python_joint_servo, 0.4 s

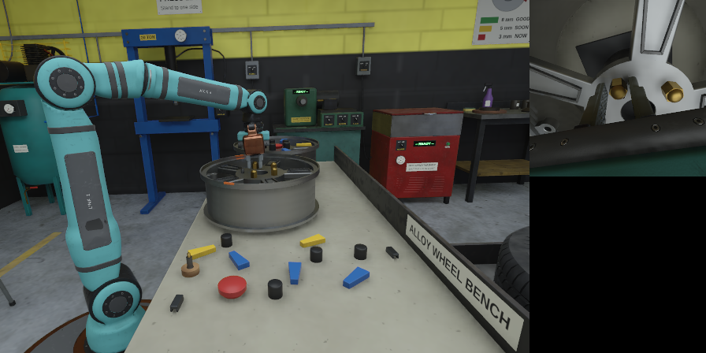R joints 23 -6 108 0 77 128, 550 -208 155, 0 0 -100, 49 -87 0, 31. Base. Camera -382 -809 435, 82 49 -28, 51 -86 -3
arm.servo_j([0.403, -0.101, 1.892, 0.001, 1.352, 2.228])
arm.gripper.move(0.031)
base.move(0.000, 0.000, 0.000)

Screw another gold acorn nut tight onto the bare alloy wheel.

arm.servo_j([0.402, -0.102, 1.891, -0.002, 1.352, 1.235])
